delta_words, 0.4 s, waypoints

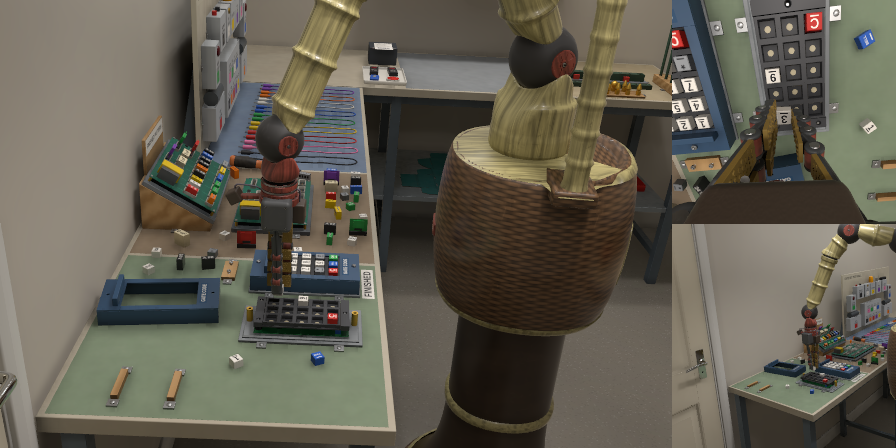R -72 708 1182, 0 100 0, -7 0 -100, 17. Base. Camera 797, 2 44 90, 100 -5 0

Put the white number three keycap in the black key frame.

R left 8 down 15 away 10 ccw 4 close 10 B500500500
